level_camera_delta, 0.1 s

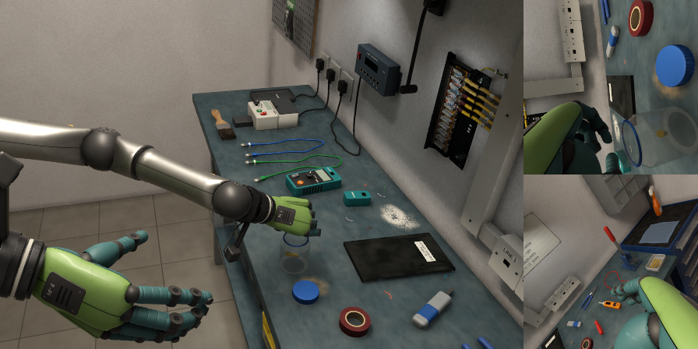R -95 391 391, 59 40 70, 70 17 -69, 96, tips 15 -12 123, 21 106 124, 4 106 125, -13 107 122, -28 104 102. L 107 680 822, 27 65 72, -94 0 35, 5, tips 17 -33 106, 18 -62 108, 7 -44 74, -10 -40 66, -22 -40 59. Camera 784, 2 55 83, 100 -3 0

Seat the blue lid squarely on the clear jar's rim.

R500500501 L500500500500500500501t500500500i500501500m500500500r500500500l500500500
